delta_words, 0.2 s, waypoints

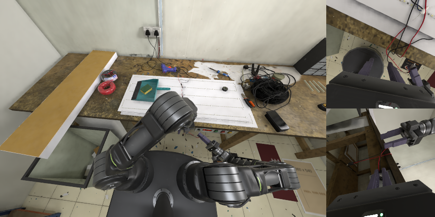R 293 846 308, -69 -7 72, 9 -100 -1, 12. L 148 789 311, 0 100 0, 100 0 7, 50. Camera 1575, 0 83 55, 100 0 0

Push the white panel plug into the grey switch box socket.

R right 1 down 4 away 7 close 12 L right 0
